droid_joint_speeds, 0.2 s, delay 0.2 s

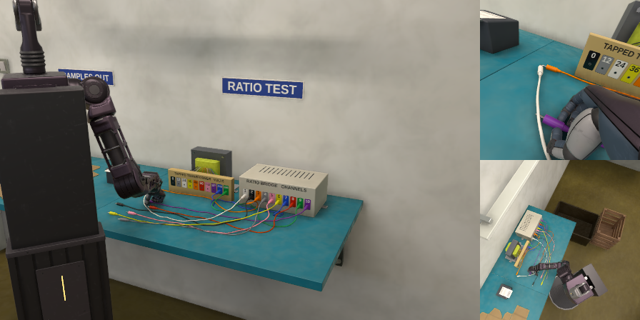R joints -22 12 26 93 25 -34 32, 330 -377 -2, 34 27 -90, 62 -78 0, 3, tips 14 27 90, 15 49 92, 6 36 63, -8 34 55, -18 33 50. Torso joints 808. Base. Camera -1385 -18 724, 87 -40 -30, -42 -91 0

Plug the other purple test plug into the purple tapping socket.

[0.00, 0.00, 0.00, 0.00, 0.00, 0.00, 0.00, 1.00, 0.006, 0.031, -0.013, 0.010, -0.029, -0.014, 0.000, 0.000, -0.010, 0.000, 0.000, -0.009, 0.003, 0.001, -0.009, 0.000, 0.000, 0.000, 0.00]
